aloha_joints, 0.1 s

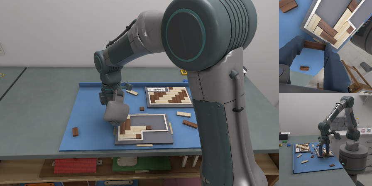R joints -19 20 107 3 62 -78, 463 160 59, -17 -1 -99, -98 -9 17, 59. Torso joints 29. Base. Camera -37 245 597, 75 -26 -61, -30 -95 4
[-0.332, 0.355, 1.868, 0.047, 1.081, -1.357, 0.66, 0.029, 0.000, 0.000, 0.000]

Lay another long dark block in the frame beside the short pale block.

[-0.234, 0.320, 1.926, 0.062, 1.058, -1.245, 0.64, 0.029, 0.000, 0.000, 0.000]
